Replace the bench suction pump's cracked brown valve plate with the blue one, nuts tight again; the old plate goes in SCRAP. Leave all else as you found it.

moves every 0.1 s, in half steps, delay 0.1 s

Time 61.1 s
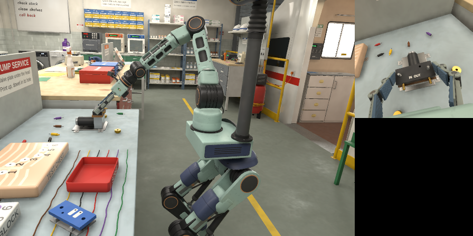C518 R405591550432572490486500599107e523488567

hold
R500500500500500500492
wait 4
R500482500
R500462500
R500450502
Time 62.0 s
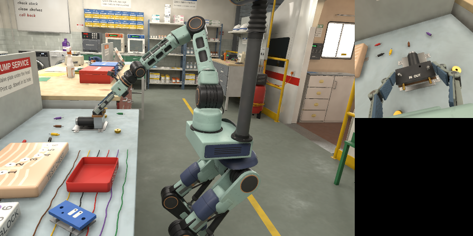C518 R405589550432572490486500599107e524489568

R502450502
R510456512
R524466526e550534542
R543492545e565560563
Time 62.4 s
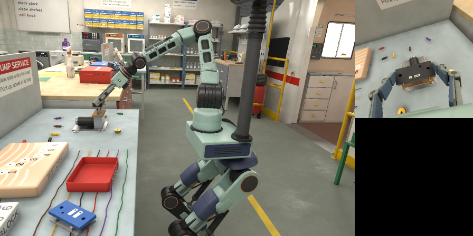C518 R405580551432573490486500599107e532492574

R557520562e574568560
R559546564e570576556
R552566557e554570545
R543584545500500498500
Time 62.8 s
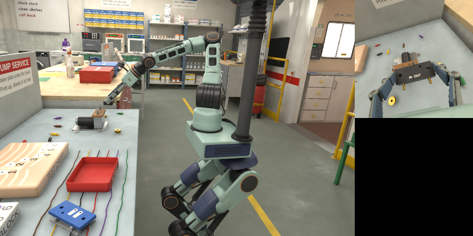C518 R416582563431572490485500599107e547506587

R533590534
R521592522
R511584510
R504562503
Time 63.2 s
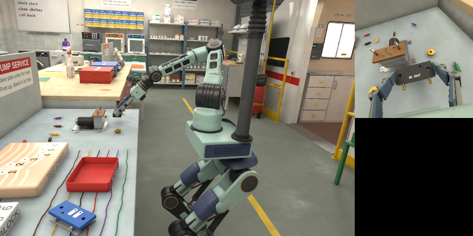C518 R424601571432572490485500599107e551514592

R502538500
R502518500e488498500
R500506498500498500500
hold
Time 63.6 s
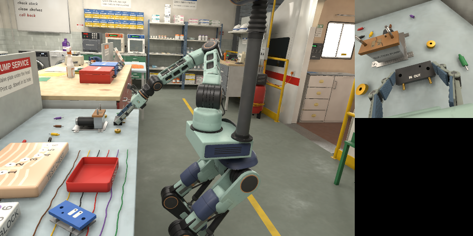C518 R424610571431572490485500599107e546515592

R502506500500500498500
R500500500500500500500
hold
hold
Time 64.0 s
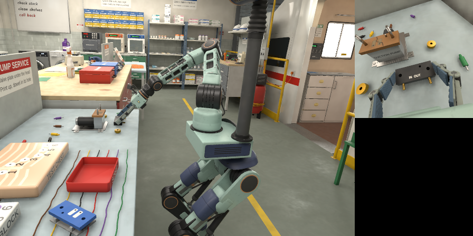C518 R424610571431572489485500599107e546514592

hold
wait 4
R500500500500500500517
hold
hold
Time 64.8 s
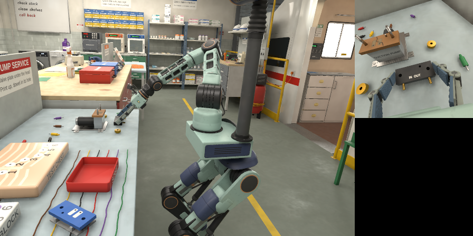C518 R424610571432572489485500599112e546514592

hold
hold
hold
R500488500500500498500
R498472500
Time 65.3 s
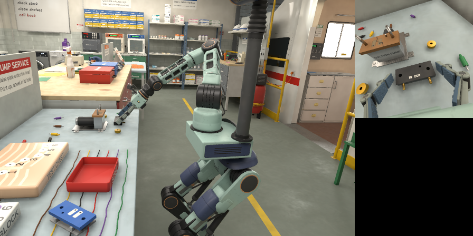C518 R424610571432572489485500599124e546514592

R489452492500502498500
R479438480500502498500
R465430462501500496500
R457430453501500492500
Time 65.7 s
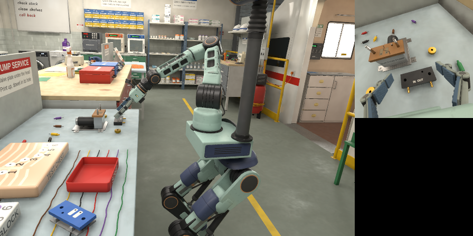C518 R422600569433573490486500599124e546509589

R448432447501500492500
R446442445501500494500
R448458445501500494500
R455478452501500496500
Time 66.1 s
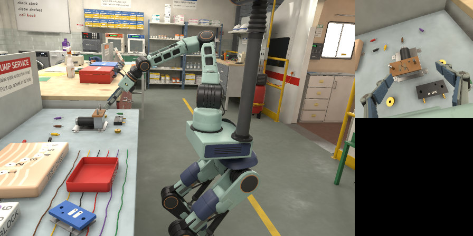C518 R411586558437577491486500599124e536502584

R467502466500500498500
R482520483
R493516493
hold
